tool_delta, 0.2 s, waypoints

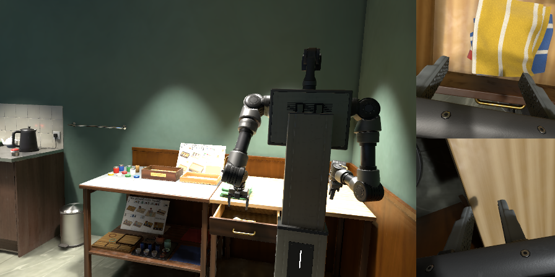R 763 517 1692, 4 92 38, 23 -38 90, 34. L 199 592 1660, 2 97 24, 95 6 -30, 95. Base. Camera 1423, 0 12 99, 100 -3 0

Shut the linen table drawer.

R500500501 L481532473501500495504 B500500500
